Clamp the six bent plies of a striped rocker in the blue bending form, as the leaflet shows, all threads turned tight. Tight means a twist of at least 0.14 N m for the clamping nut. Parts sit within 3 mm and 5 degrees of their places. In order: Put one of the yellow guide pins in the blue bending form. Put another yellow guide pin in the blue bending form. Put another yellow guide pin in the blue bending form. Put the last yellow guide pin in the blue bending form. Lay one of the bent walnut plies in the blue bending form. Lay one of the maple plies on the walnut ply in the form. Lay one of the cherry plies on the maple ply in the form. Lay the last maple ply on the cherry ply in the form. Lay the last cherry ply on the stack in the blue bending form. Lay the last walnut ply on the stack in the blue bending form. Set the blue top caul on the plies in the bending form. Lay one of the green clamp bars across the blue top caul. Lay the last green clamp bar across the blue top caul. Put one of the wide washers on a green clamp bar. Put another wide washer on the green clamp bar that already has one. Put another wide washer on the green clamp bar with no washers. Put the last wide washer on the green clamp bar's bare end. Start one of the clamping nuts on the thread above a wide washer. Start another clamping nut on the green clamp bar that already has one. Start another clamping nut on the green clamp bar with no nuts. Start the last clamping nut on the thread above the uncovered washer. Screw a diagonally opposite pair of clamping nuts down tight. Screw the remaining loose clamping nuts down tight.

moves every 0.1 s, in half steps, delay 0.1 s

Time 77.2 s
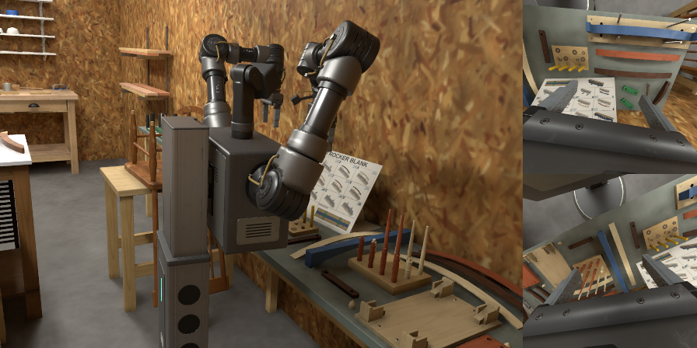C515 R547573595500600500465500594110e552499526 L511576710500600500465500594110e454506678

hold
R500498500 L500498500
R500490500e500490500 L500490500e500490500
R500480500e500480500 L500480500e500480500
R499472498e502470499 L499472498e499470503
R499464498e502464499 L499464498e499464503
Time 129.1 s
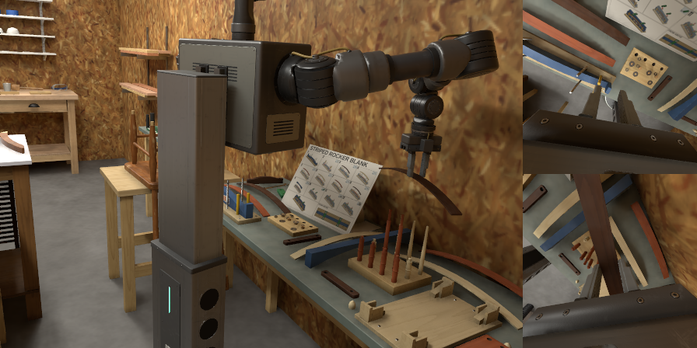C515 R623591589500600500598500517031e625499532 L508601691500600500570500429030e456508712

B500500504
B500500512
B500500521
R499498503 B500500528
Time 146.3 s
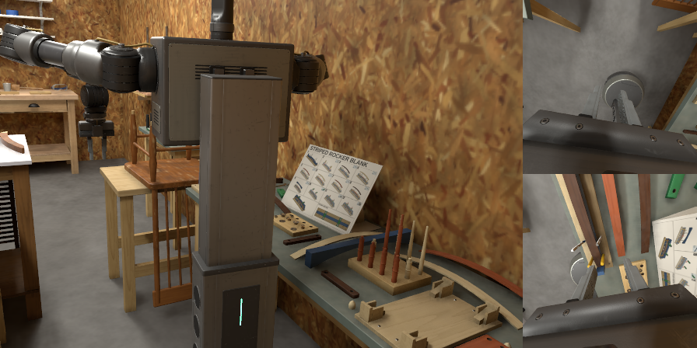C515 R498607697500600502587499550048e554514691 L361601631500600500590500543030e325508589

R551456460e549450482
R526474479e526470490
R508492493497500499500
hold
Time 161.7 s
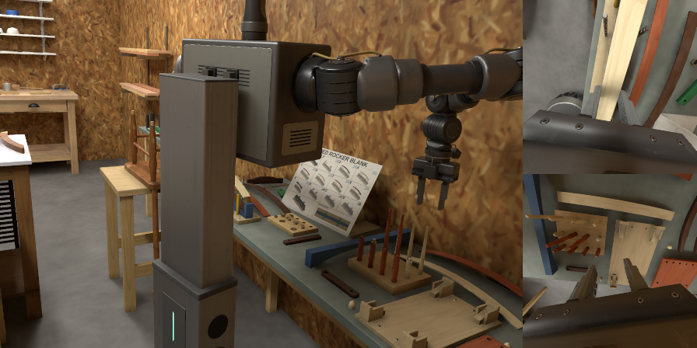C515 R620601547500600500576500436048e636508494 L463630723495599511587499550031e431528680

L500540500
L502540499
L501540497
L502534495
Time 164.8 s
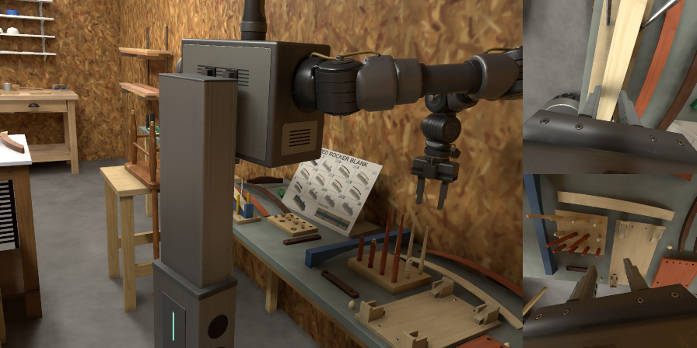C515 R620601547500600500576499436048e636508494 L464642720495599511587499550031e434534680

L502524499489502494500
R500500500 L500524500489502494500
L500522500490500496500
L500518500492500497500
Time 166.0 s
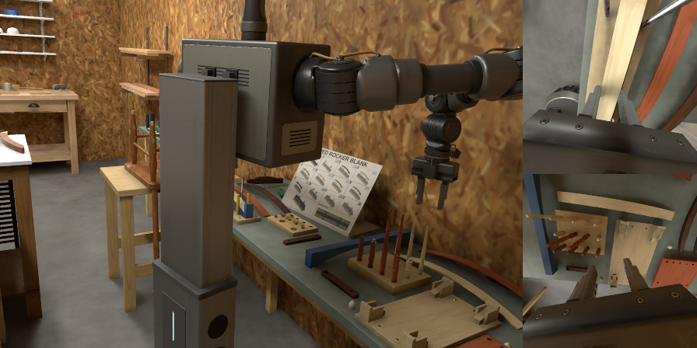C515 R620601547500600500576500436048e636508494 L464649722500600501587499549042e439540679

hold
L497494499
L499470498
L503440497500496500500
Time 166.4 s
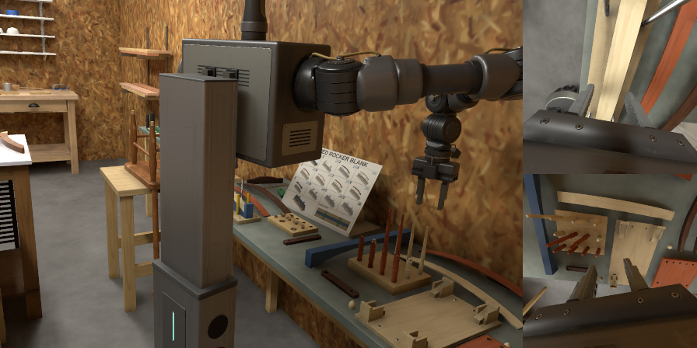C515 R620601547500600500576500436048e636508494 L464648721500600501587499549055e438538680

L512422476500484500500
L525418451498468501500
L536414429498454501500
L542410418498446501500
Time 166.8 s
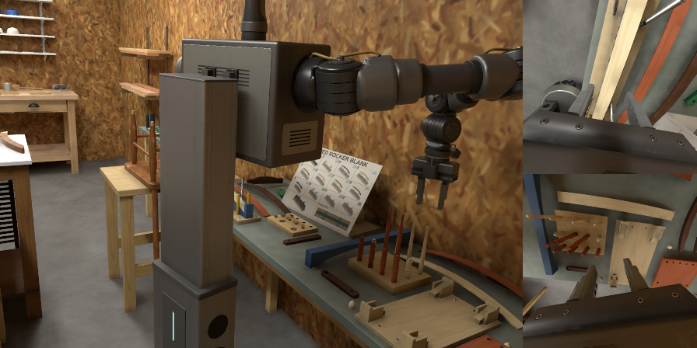C515 R620601547500600500576500436048e636508494 L468632715500600501578499563055e428529679

L545410413498444501500
L545410415498444501500e489464500
L538426429498452501500e498466501
L530444445498464501500e506470504
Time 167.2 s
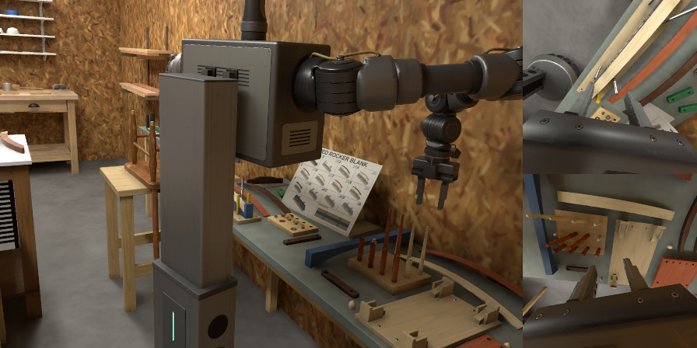C515 R620601547500600500576500436048e636507494 L477613697500600501548499588055e424522678

L515472468498480501500e506480504
L504492490
hold
hold
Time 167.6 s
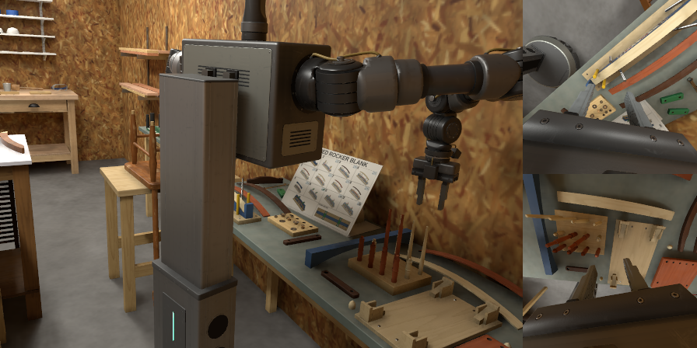C515 R620601547500600500576500436048e636508494 L480608692500600501537499593055e425519678

hold
B500500498
B500500493
B500500485
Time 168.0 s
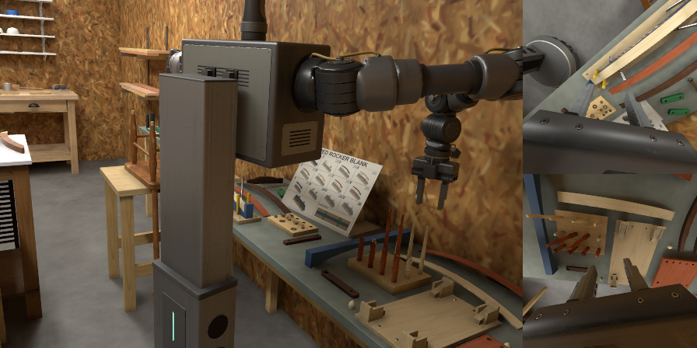C515 R620601547500600500576500435048e636508493 L480608692500600500537500593055e426519679

B500500477
R501500497 L504498499 B500500470
B500500463
B500500457
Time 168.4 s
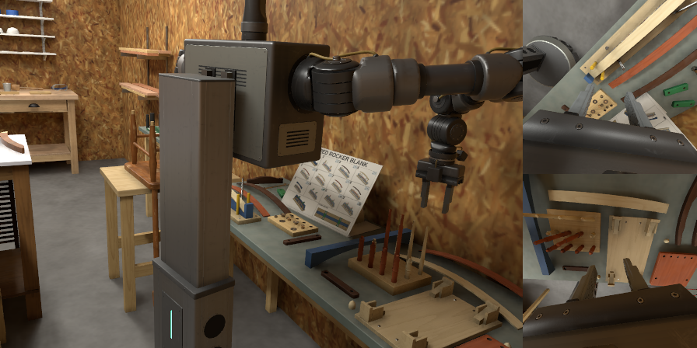C515 R621601536500600500571499430048e632508480 L493608692500600500544500590055e440519684

R501500497 B500500451
L502500499 B500500445
B500500439
R501500497 B500500434
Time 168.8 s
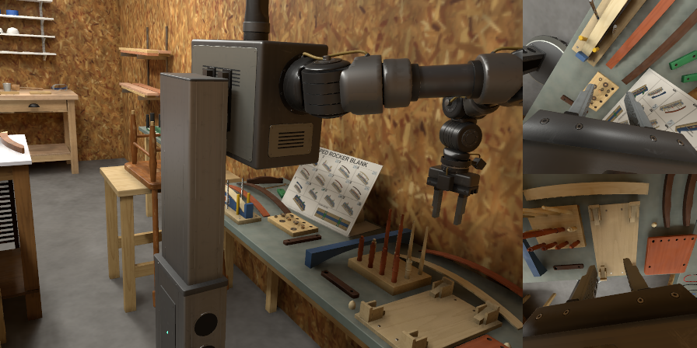C515 R621601515500600500559499419048e622508456 L518608689500600500557500582055e466519689

B500500431
B500500427
B500500422
R497500499 B500500420
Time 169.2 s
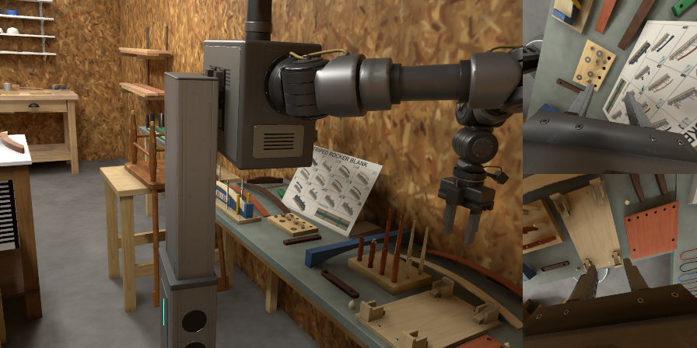C515 R615601485500600500540500408048e602508427 L553608677500600500574500567055e503519689

B500500419
B500500418
B500500417
B500500418
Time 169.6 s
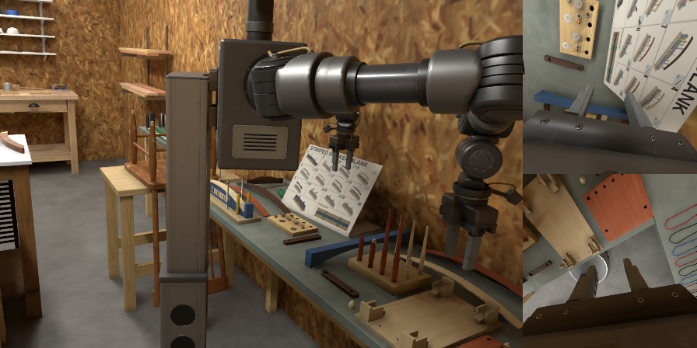C515 R600601454500600500516500401048e573508401 L588608656500600500588500547055e542519679

B500500419
B500500419
B500500423
B500500426
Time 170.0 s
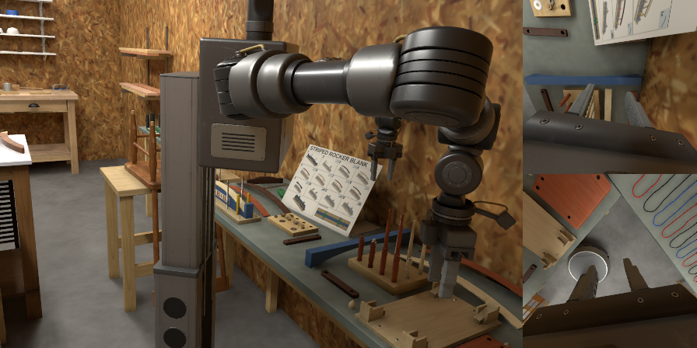C515 R578601428500600500491500400048e539508383 L616608626500600500597500524055e577519661

B500500429
B500500434
B500500438
B500500444
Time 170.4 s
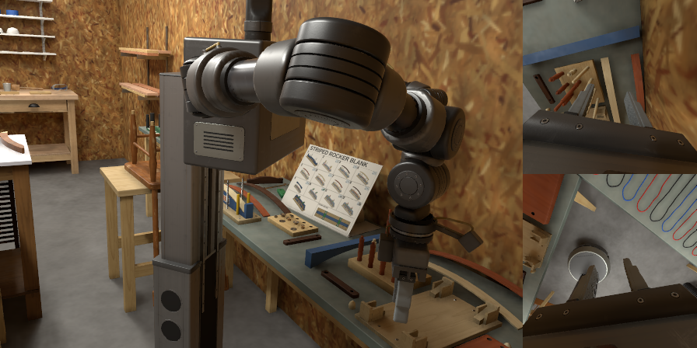C515 R554601411500600500471500404048e508508375 L633608596500600500600500502055e602519639

B500500450
R501498502 B500500456
B500500462
R503500501 L499500503 B500500469
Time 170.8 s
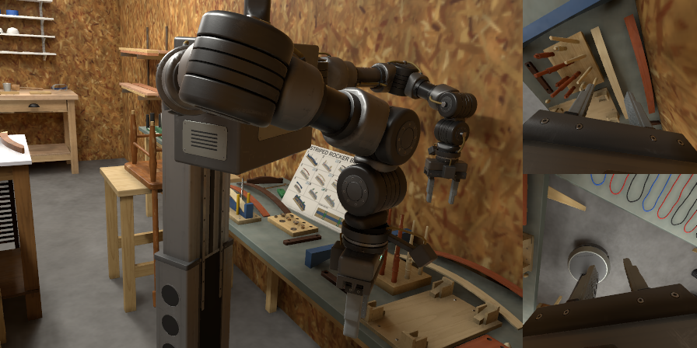C515 R536601402500600500457500410048e487508373 L642608574500600501599500488055e616519622

B500500477
R501500502 B500500485
R501498504 L500500504 B500500491
hold
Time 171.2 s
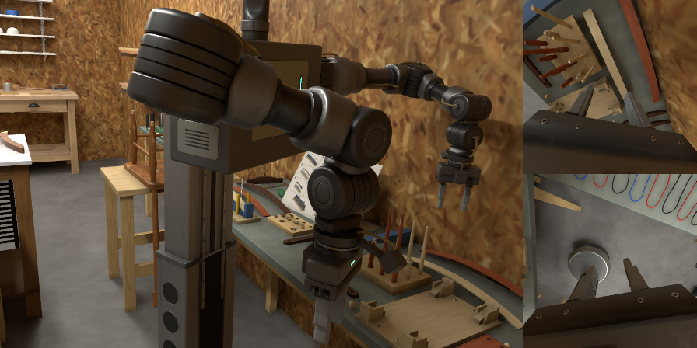C515 R528601399500600500451500413048e479508373 L644608564500600501598500481055e621519615

hold
R500500500
hold
hold
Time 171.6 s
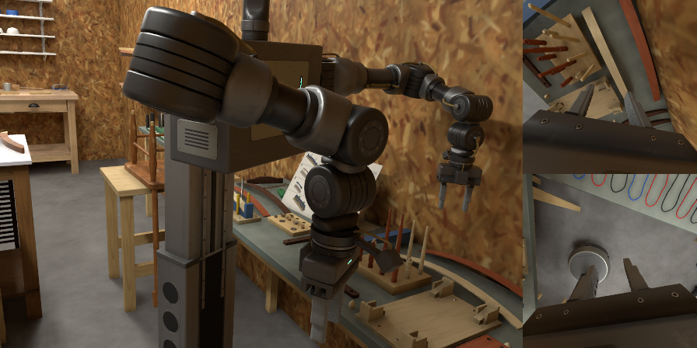C515 R528601399500600500451500413048e479508373 L644608564500600500598500481055e621519615

hold
L501520519500488500500
L503542540500476500500
L503564561500466500500
L504578574500458500500
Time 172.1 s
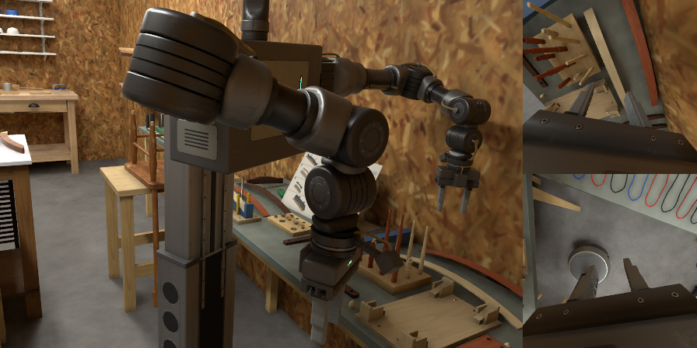C515 R528601399500600500451500413048e479508373 L645613569500600501600500492055e619522619

L504586580500452500500
L506586579499452498500
L505584578499452498500
L505580576499454498500
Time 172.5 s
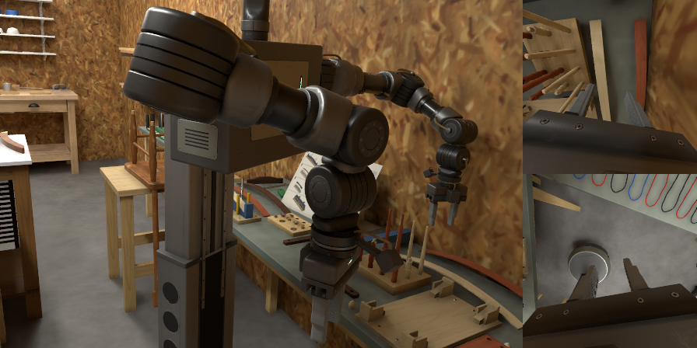C515 R528601399500600500451500413048e479508373 L646632585500600501597500526055e614528625

L504566563500464500500
L504548546500474500500
L502524521499486498500
L500506506
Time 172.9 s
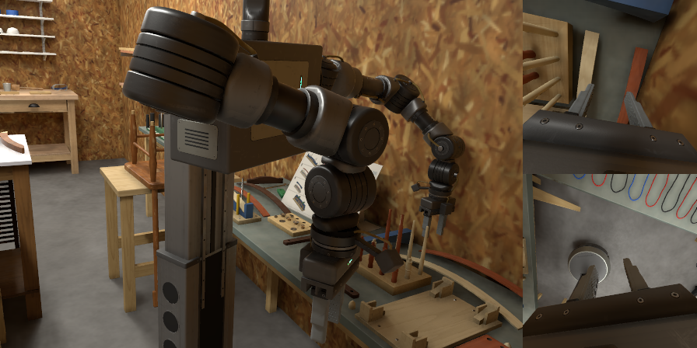C515 R528601399500600500451500413048e479508373 L647644597500600500587500549055e613532626

hold
L497498499500500500500
hold
L511502491502500499509
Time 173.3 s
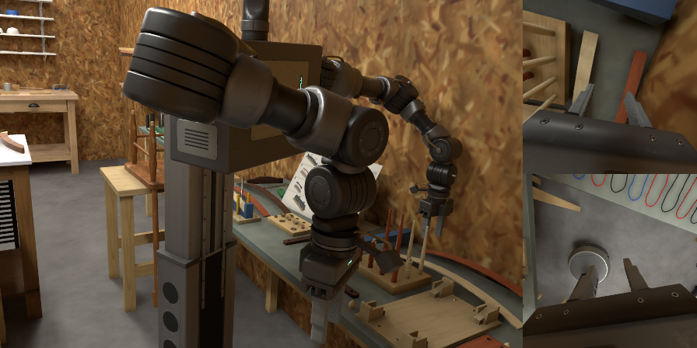C515 R528601399500600500451500413048e479508373 L647644598500600500587500550055e613532627

L533502474502500495500e525504466
L556502452505500491500
L574502438508502488500
L583504428507502486500
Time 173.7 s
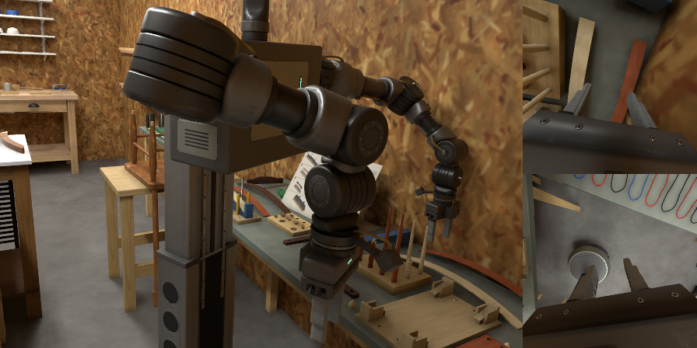C515 R528601399500600499451499413048e479508373 L655645591505600503587495549064e619534617

L585506427507502486500
L573516436506500489500
L555532443505500491500
L534544456
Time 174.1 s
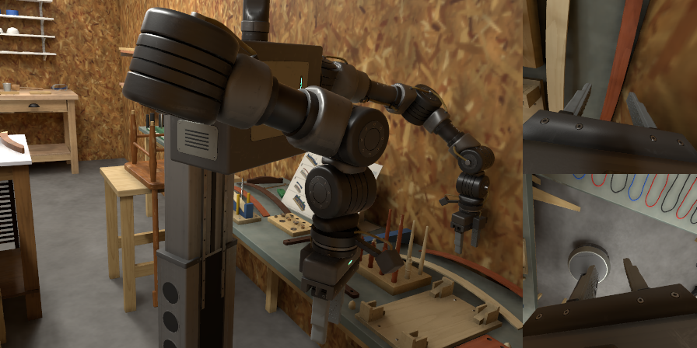C515 R528601399500600500451500413048e479508373 L671648577513599507586485548064e626540598

L521546466
L513542478
L505538491
L499528498
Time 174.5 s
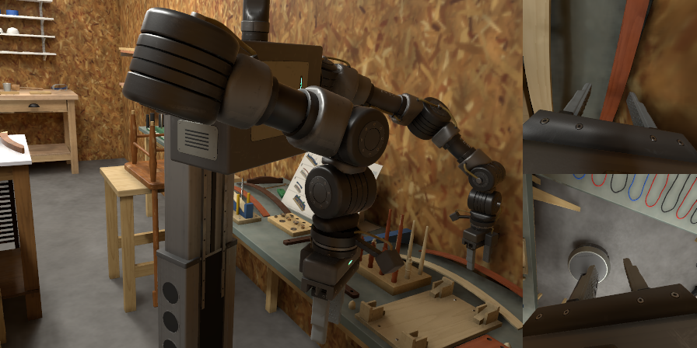C515 R528601399500600500451500413048e479508373 L676657570514599508586484548064e626548588

L498512501
L500502500
hold
hold
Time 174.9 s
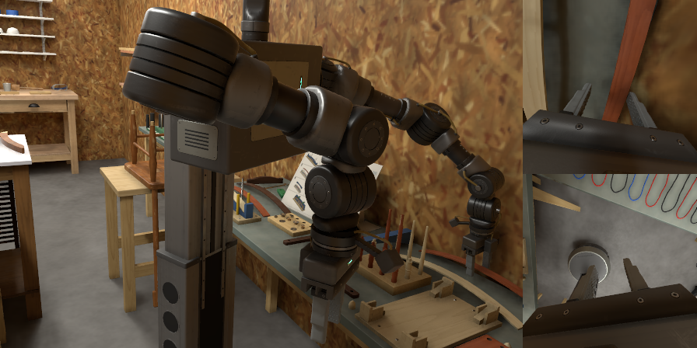C515 R528601399500600500451500413048e479508373 L675660570514599508586484548064e626550587

L500498500500500500460
L500498500500500500460
L500500500500500500460
L500500500500500500460
L500500500500500500466
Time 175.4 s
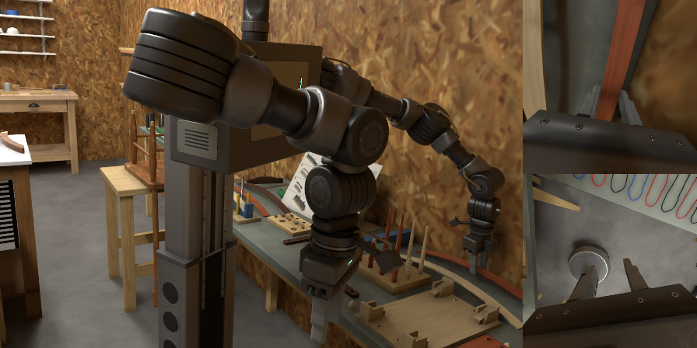C515 R528601399500600500451500413048e479508373 L676660570514599508586484548031e626550587

hold
L500496500
L500472500
L497442499e508452529
L491416495500502500500e511434537
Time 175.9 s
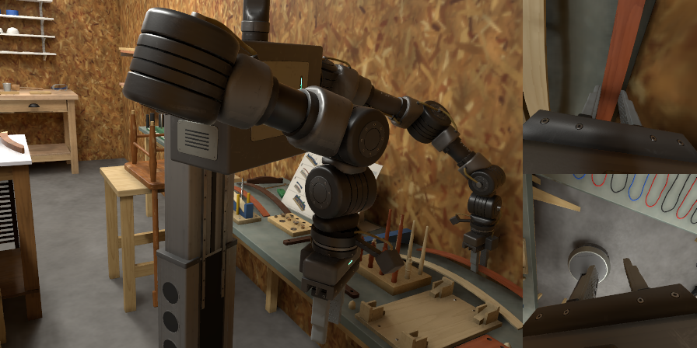C515 R528601399500600500451500413048e479508373 L676654570514599508586483548031e626545590

L481404486499506503500
L462406470498510505500
L444416453499516509500
L428428440500522511500
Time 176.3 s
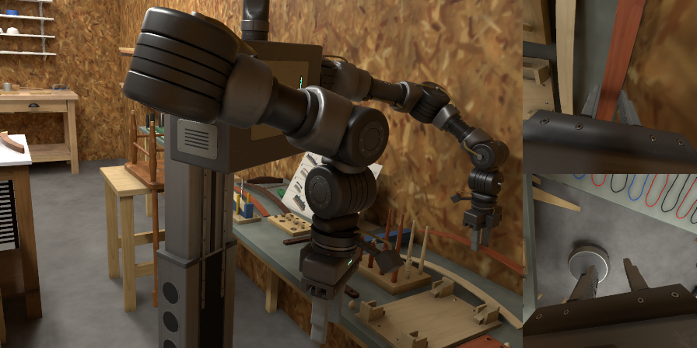C515 R528601399500600500451500413048e479508373 L668635564512599506590486542031e627532598

L421434433498524512500
L418436432497524510500e505466496
L418436432497524510500e507466486
L418438432496524512500e509470479
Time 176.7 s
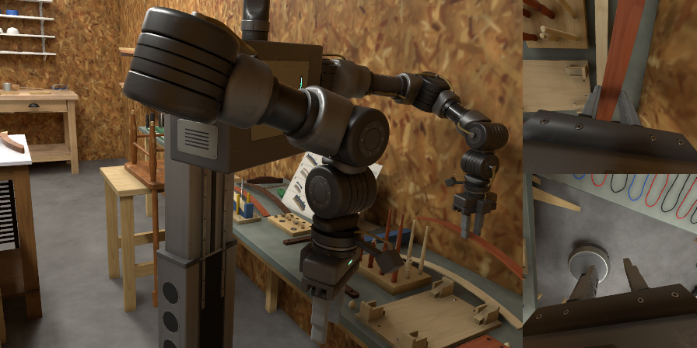C515 R528601399500600500451500413048e479508373 L652621550507600503596493526031e628525598

L418440432496524512500e510472472
L434450443497520508500e508464473
L450464457496514506500e506468478
L472482479498508505500
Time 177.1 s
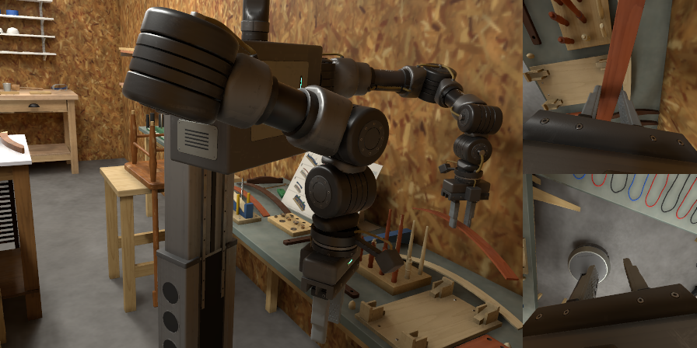C515 R528601399500600500451500413048e479507373 L638611539501600500599499512031e629518594

hold
hold
hold
hold
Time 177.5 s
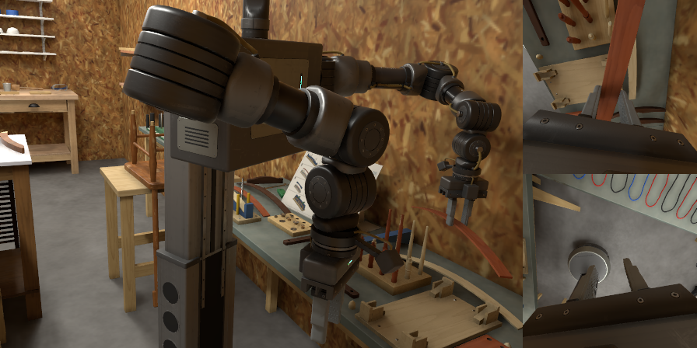C515 R528601399500600500451500413048e479507373 L637610538500600500599500510031e629518593

B500500501
B500500506
B500500514
L500500500 B500500522
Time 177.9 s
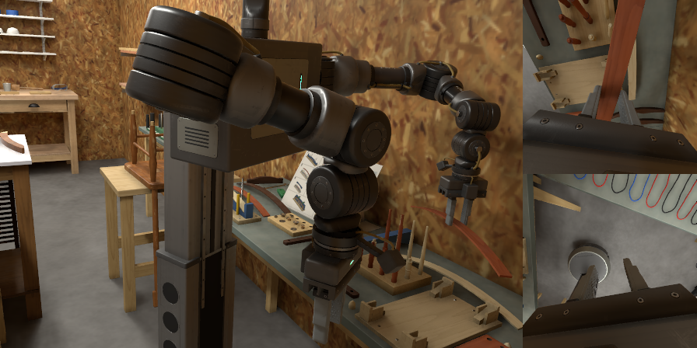C515 R531601399500600500453500412048e482507373 L636610541500600500599500512031e628518596

R503498503 L501500502 B500500528
L501500504 B500500534
B500500541
B500500547
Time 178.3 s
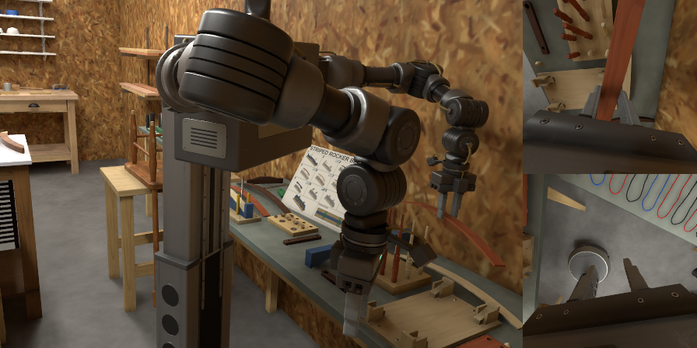C515 R544601405500600500462500408048e498507374 L635610556500600500597500522031e621518610

L498500501 B500500553
R501500502 L499500503500498500500 B500500558
B500500563
B500500568
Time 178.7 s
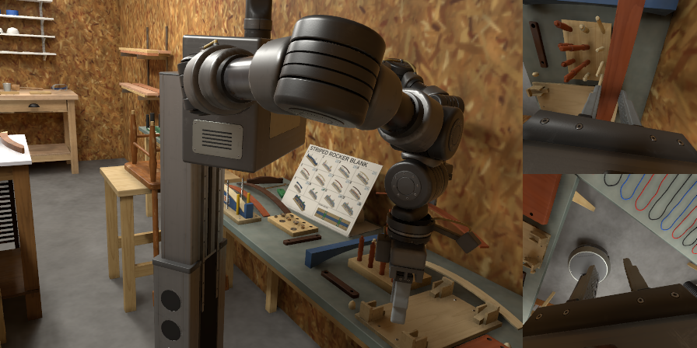C515 R565601417500600500478500402048e525507379 L627610582500600500592500540031e604518633

B500500572
B500500574
B500500577
B500500581
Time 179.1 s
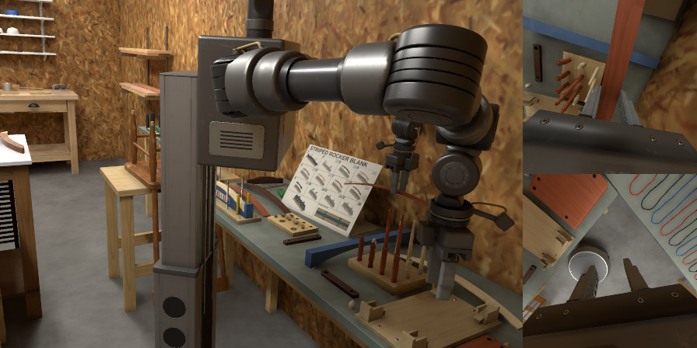C515 R588601438500600500501500400048e558507392 L611610613500600500580500560031e577518657

R501498502 L498500501 B500500582
B500500584
B500500584
R498500501 B500500583
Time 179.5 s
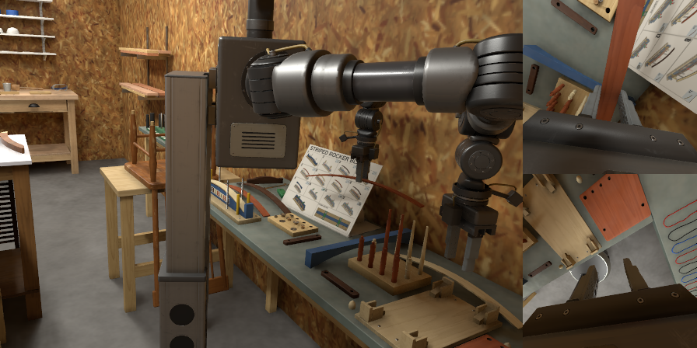C515 R607601468500600500526500404048e590507415 L586610643500600500563500578031e542518676

B500500582
B500500580
B500500579
B500500577
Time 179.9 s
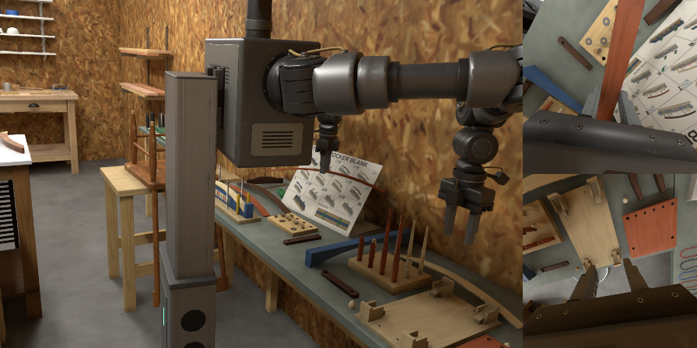C515 R619601500500600500549500413048e615507445 L555610664500600500541500591031e504518686

B500500573
B500500569
B500500565
B500500559
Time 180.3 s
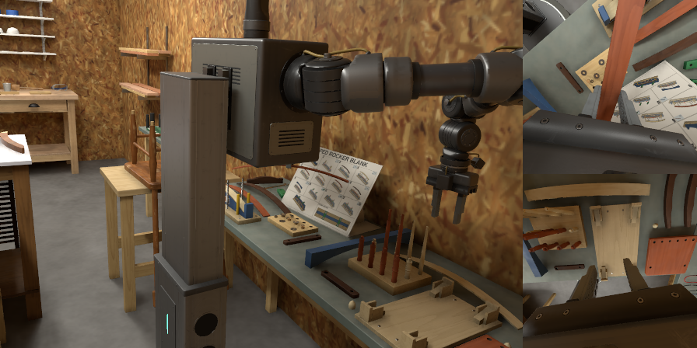C515 R621601529500600500567499426048e630507474 L524610676500600500521500598031e470518686

R500500496 B500500555
B500500549
L502498499 B500500543
B500500537
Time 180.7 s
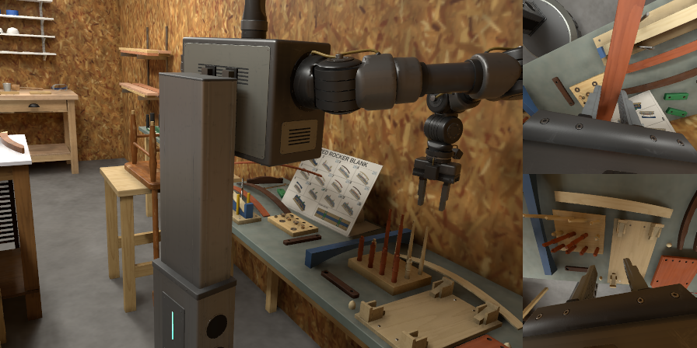C515 R620601550500600500577499437048e637507497 L501610680500600500506500600031e445518682

B500500529
R501500497 B500500523
B500500516
R500500496 L504500499 B500500509
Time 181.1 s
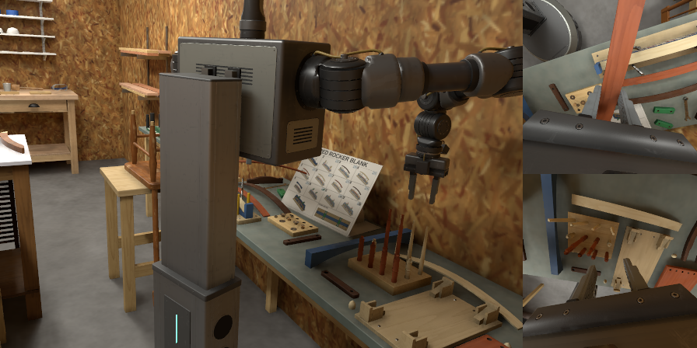C515 R618601560500600500582499443048e638507508 L490610681500600500498500600031e434518679

R501500497
hold
hold
L500498500500502500500
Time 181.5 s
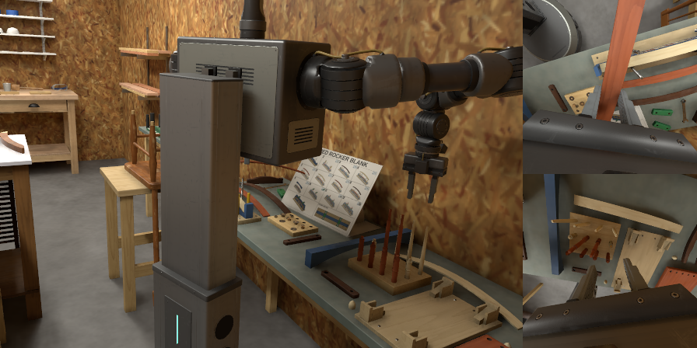C515 R618601560500600500582500443048e639507509 L489610681500600500498500600031e434518679

hold
hold
L479506517500514500500
L456512540500528500500
